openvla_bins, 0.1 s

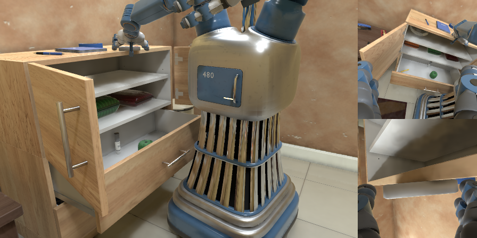R -208 -317 1128, -20 17 96, -98 -6 -20, 114, tips 0 -69 116, 15 67 118, -15 67 117. L 45 -232 506, -77 13 63, 43 -62 66, 115, tips 0 72 116, 15 -71 117, -15 -71 117. Camera 877, -1 -95 -33

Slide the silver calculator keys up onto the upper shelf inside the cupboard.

128 128 128 128 128 128 244 128 130 128 128 125 128 128 126 128 128 128 128 128 128 128 255 128 128 128 128 128 128 128 128 128
